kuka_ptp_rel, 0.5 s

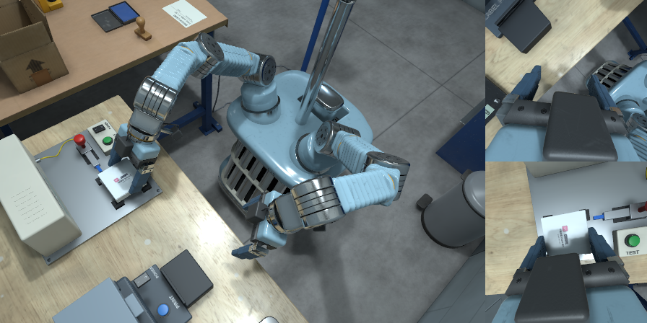R joints -16 52 47 41 -70 85 37, 683 -1 49, 52 1 -85, 2 -100 0, 83. L joints 41 34 81 56 -41 99 -35, 560 293 94, 27 -35 -90, -80 -60 0, 94. Torso joints 254. Camera 768 439 775, -39 -35 -85, -76 64 9

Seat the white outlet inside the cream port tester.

R: PTP_REL {A1 0.79, A2 -0.37, A3 -0.09, A4 1.39, A5 0.24, A6 -0.67, A7 1.11}
R: GRIP(72.9)
L: GRIP(94.0)
